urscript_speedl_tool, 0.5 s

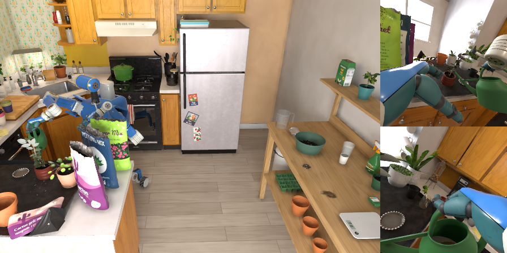R -1087 922 1581, -32 90 -29, -89 -39 -22, 0, tips 55 68 100, 20 43 79, 4 42 51. L -785 914 1697, -84 53 -10, -8 6 100, 96, tips 15 12 123, 21 -106 124, 4 -106 125. Base. Camera 1150, 0 48 88, 100 0 0

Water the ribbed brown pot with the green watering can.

speedl(in_tool([0.014, 0.006, -0.016, -0.03, -0.09, -0.04]), a=5) # right
rq_move(255) # right
set_thumb([0.000, 0.000, 0.000]) # right
set_index([0.000, 0.000, 0.000]) # right
set_middle([0.000, 0.000, 0.000]) # right
speedl(in_tool([0.000, 0.000, 0.000, 0.00, 0.00, 0.00]), a=5) # left
rq_move(0) # left
set_thumb([0.000, 0.000, 0.000]) # left
set_index([0.000, 0.000, 0.000]) # left
set_middle([0.000, 0.000, 0.000]) # left
set_base([0.000, 0.000, 0.000])
